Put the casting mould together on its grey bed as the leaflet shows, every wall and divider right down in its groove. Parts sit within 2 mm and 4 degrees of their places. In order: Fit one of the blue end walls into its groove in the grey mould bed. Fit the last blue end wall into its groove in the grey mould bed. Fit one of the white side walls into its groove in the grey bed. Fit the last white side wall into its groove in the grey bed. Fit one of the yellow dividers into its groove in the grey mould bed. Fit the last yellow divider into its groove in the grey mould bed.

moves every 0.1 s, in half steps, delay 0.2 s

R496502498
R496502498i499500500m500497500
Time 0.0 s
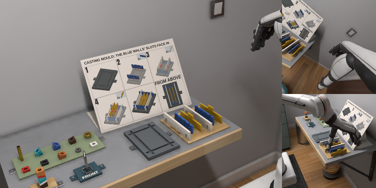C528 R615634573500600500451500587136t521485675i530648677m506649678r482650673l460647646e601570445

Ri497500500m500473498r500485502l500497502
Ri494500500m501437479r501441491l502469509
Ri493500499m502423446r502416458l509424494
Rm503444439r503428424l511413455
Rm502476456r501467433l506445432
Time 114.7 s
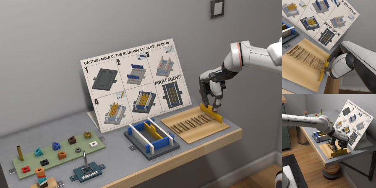C528 R559685569500600501452499588012t522542676i522591678m509562594r486558584l471556578e609608443

Rl502499501
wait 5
R497488497
R497470497
R496450498
R494440498
R488444493
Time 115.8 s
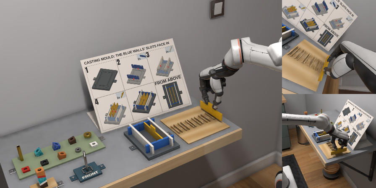C528 R559679569500600501452499588012t522542676i522591678m509562594r486558584l471556578e610608442

R475456487
R450476474
R430490461
R416496453
R411500449
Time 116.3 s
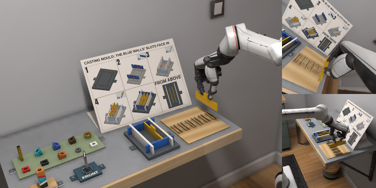C528 R550668563500600501452499588012t522543676i522591678m509562594r486558584l471556578e612608442

R407504447
R408504450
R408504450
R411504449
R411504449
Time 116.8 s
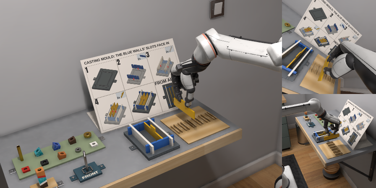C528 R526668550501600502453499588012t522543676i522591678m509562594r486558584l471556578e614608447

R409504448
R408504450
R414506452
R428514459
R446522468
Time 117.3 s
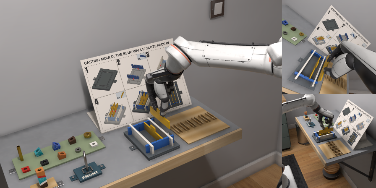C528 R502668537501600502453499588012t522543676i522591678m509562594r486558584l471556578e607607455

R467528481
R484528491
R495518496500500500500
hold
hold
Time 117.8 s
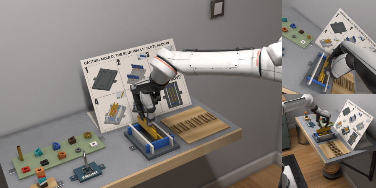C528 R494674532501600501453499588012t522543676i522591678m509562594r486558584l471556578e603607457

hold
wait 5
R500502500
hold
hold
hold
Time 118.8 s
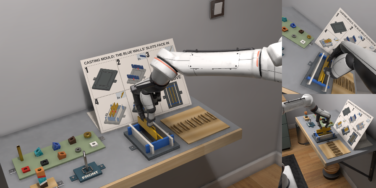C528 R495674532501600501453499588012t522543676i522591678m509562594r486558584l471556578e603607457

hold
R496504498500498500500
hold
R498506499
R498506499
R498506499
R498508499
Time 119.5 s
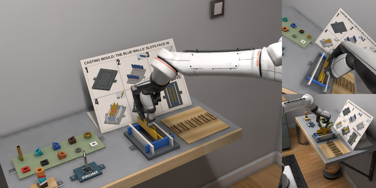C528 R494674532500600501452499588012t522543676i522591678m509562594r486558584l471556578e603607457

R499508497
R497508497
R497508497
R498512499
R499502497500500500500
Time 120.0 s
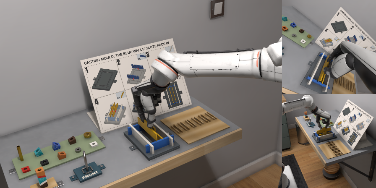C528 R494675532500600501452499588012t522542676i522590678m509562594r486558584l471556578e603607457

R499500497l500499501
hold
hold
Rl500499501
hold
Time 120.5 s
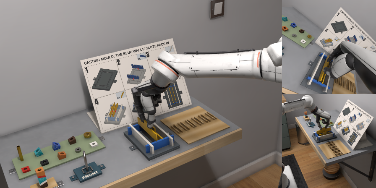C528 R494675532500600502452499588013t521542677i522590678m509562594r486558584l470555579e604607457

hold
R499502497497500503500
R500502496498502506500
R499502497496502505500
R496504498496500500500
R497502497501500498500
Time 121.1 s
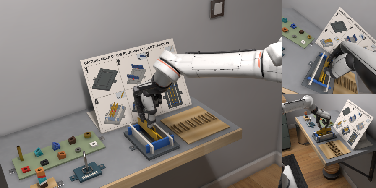C528 R495675532497600500452499588012t521542676i522591678m509562594r486558584l470554579e605607457

R500502496501500498500
R499502497
hold
hold
R499502497500500500500
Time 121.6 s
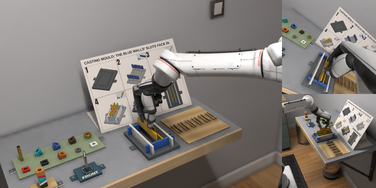C528 R494675532498600499452499588012t521543676i522591678m509562594r486558584l470554579e604607457

R499502497497500501500
R500502496496500505500
R500502496495502507500
R499504497494502504500
R498506499494500499500
R497502497501500498500
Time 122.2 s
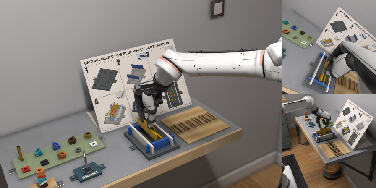C528 R494675532494600497453500588012t521543676i522591678m509562594r486558584l470554579e605607456

R498500495503500499500
R500500496500500500500
hold
hold
hold
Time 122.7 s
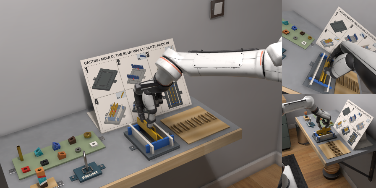C528 R494675532494600497452500588012t521543676i522591678m509562594r486558584l470554579e605607456

R498504495496502498500
R500504496493504501500
R501506498490504504500
R500506500491502501500
R498506499494500498500
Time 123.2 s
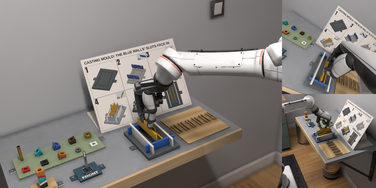C528 R495675532493600494454502589012t521543676i522591678m509562594r486558584l470554579e605607456

R497510497
R499514497
R499514497
R500514496
R500516496
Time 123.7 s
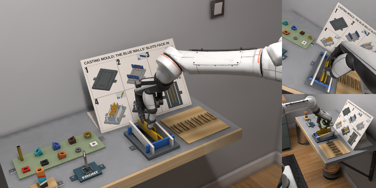C528 R495677532493599490454505589012t521543676i522592678m509562594r486558584l470554579e604607457

R497500497500500500500
hold
hold
hold
hold
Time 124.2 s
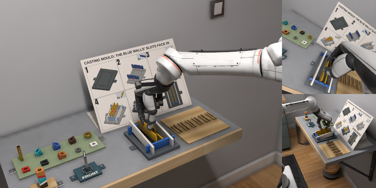C528 R495677532493599490454505589012t521544676i522592678m509562594r486558584l470554579e604607457

hold
R499502497
R501504498502502501500
R501506498505502504500
R499508497507500505500
R500508496507500505500
R500508496
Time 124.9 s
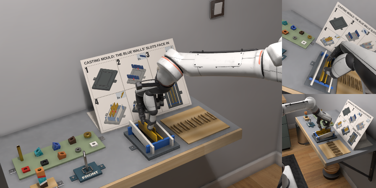C528 R495678532491599493455503589012t521544676i522592678m509562594r486558584l470554579e606607456

R499510497
R496512498
R496512498
R499514497
R499514497
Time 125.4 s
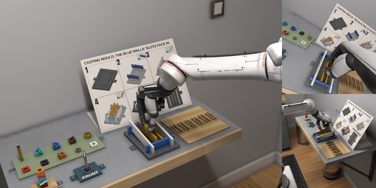C528 R495680532489599495454500589012t521544676i522592678m509562594r486558584l470554579e607607455

R498512499
R498510499
R499510497
R497508497
R497502497
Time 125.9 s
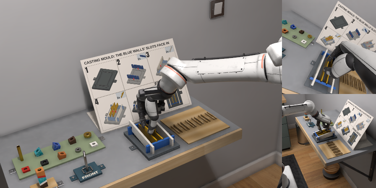C528 R495682532489599495454500589012t521544676i522592678m509562594r486558584l470554579e607607455

hold
hold
hold
hold
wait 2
R497504497502500501500
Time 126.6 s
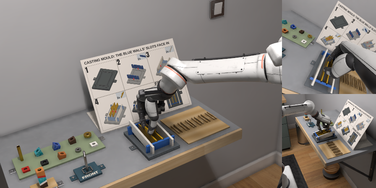C528 R495682532489599495454500589012t521544676i522592678m509562594r486558584l470554579e607607455

R497504497502498501500
R499506497
R498508499
hold
R497502497
hold
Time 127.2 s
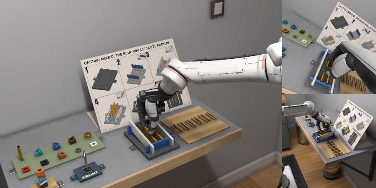C528 R495683532489599496454499589012t522543676i522591678m509562594r486558584l470554579e607607455

hold
hold
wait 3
R498504499
R498504499498500499500
R498504499
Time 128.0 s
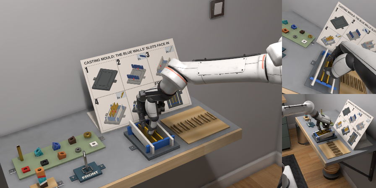C528 R495683532489599496454499589012t522543676i522592678m509562594r486558584l470554579e607607455

R498506499
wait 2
Rt501509498i501490498l501499501
Rt500504499i500495499l500500501
Rt500499500i500501500l500501500
Rt500499500l500501500
Rt500498500i500502500
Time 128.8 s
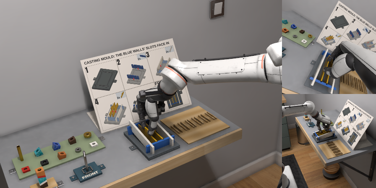C528 R495683532489599495454499589014t521542676i522593678m509562594r486558584l469554579e607607455

Rt500498500i500502500
Rt500496500i500504500
Rt500495500i500505500m500500503r500499503l501500502
Rt500495500i499506500m500500507
Rt500496501m500500507l501501504
Rt500497501m500500507r500500503l501500502
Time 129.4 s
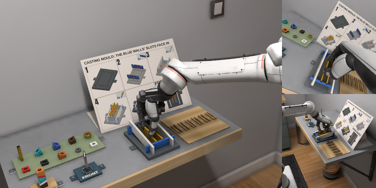C528 R495683532489599495454499589020t521537676i522597678m509561596r486557586l469554580e607607455

R498494499m500500503l501501502
R498478499t500498500i500498500m500500503r500500503l500501502
R496450498t500500499i500497500m499501502r499500503
R497426497r499500503
R497414497t500501500m500501502r500500503
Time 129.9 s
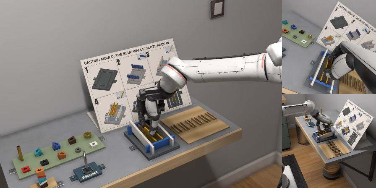C528 R495679532489599495454500589026t521534677i521600678m509561603r486557590l470555584e607607455

R496412498
R496428498
R498452499
R498476499
hold
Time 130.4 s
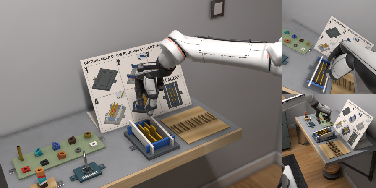C528 R495658532489599495454499589024t521535677i521599678m509562606r486557593l470556585e607607455

R496502498
hold
R497502497
Rt511505500i500509501m499500503
Rt546525494i500535499m498503527r500496511l501499503
Rt570554475i502575483m495551568r496521558l498504530
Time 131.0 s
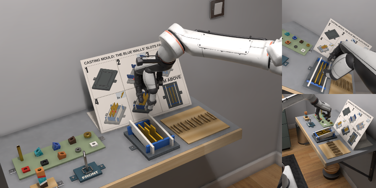C528 R495656532489599495454499589024t523535677i521600679m509562606r486557593l470556585e607607455

Rt562577452i515589463m496627555r490588575l487542561
Rt520584438i513562466m499650506r490639539l473603543
Rt486563452i513530476r493627486l476609508
Rt492528474i505510489l483571480
Rt495507494i500497504m500503497l498522484
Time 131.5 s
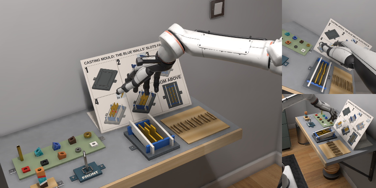C528 R495656532489599495454499589047t592635614i535698644m506710653r476684657l446647642e607607455

Rt500484511i490460531m499463524r500484512l500499500
Rt486467520i486413543m499387524r504421531l506459520
Rt470448516i490383528m502356471r508367496l518405505
Rt453439497i497408506m504394436r510379439l523396464
Rt461453489i502451495m503457442r508435429l515432443
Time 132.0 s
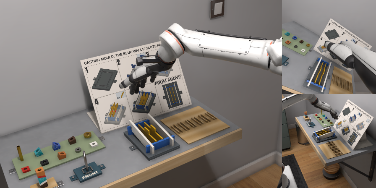C528 R495656532489599495454500589000t572612627i523620683m505604669r478621670l453622647e607607455

Rt474472490i501486497l508480457
Rt489490495i500496499m500499496r500498489l504499481
Rt496498498i500498499m500500494r500500494l501501492
R494512508501500498500t498498498i500497499
R489524521502500496500
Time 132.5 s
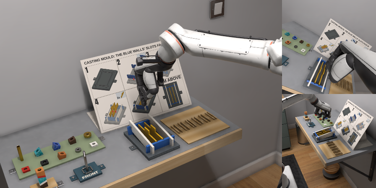C528 R495656532489599495454499589000t532564615i524570677m508562610r486556596l468555586e607607455

R483538534502500494500
R480546542503498493500
R480552546503498493500
R480552548503498493500
R480552548505498493500
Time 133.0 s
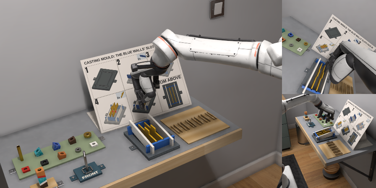C528 R491665542495600496453501588000t530563614i525567677m508562606r486557594l468555585e598607460

R479554545505498493500
R482556536
R487558525503500499500
R493550512504500500500
R497536501
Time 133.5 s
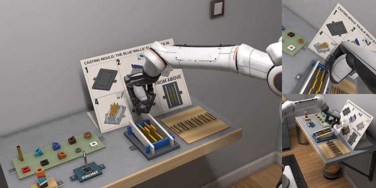C528 R487680553500600498451502587000t530563614i525567677m508562606r486557594l468555585e589609467

R499526497
R499522497
R499514497
R499506497
hold
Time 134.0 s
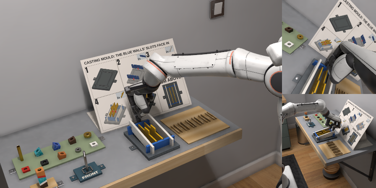C528 R487687554500600500451500587000t530563614i525567677m508562606r486557594l468555585e588609468

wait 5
R497506497
hold
R499506497
R500506496
hold
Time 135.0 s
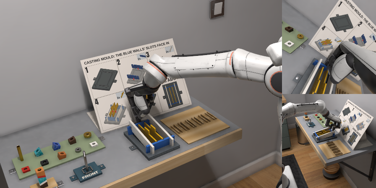C528 R487687553500600500451500587000t530563614i525567677m508562606r486557594l468555585e588609468

R501502494
hold
R500502496
R498502495
hold
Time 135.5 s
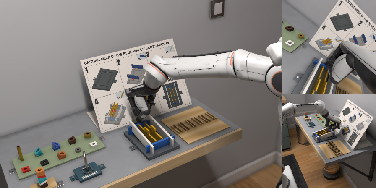C528 R487688553500600500451500587000t530563614i525567677m508562606r486557594l468555585e589609467

R500502496
hold
R500502496
hold
hold
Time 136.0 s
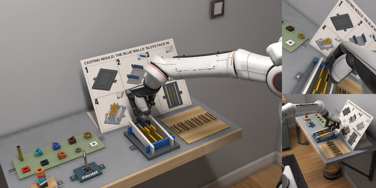C528 R488688552500600500451500587000t530563614i525567677m508562606r486557594l468555585e590609467

hold
R494502504
R492496509
R492480508
R497458503
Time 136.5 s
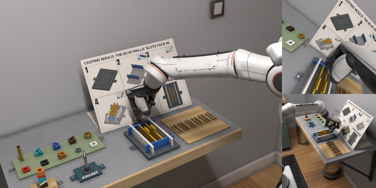C528 R487687553500600500451500587000t530563614i525567677m508562606r486557594l468555585e589609468

R501436494i500501500
R504422484
R513420469
R521424457
R522432453
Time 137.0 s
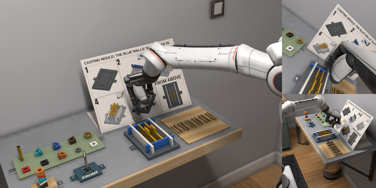C528 R488672552499600500451500587000t530562614i525565676m508562606r486557594l468555585e592608465

R518442458
R513460469i499502501
R508476477
R503492488
Ri500501500
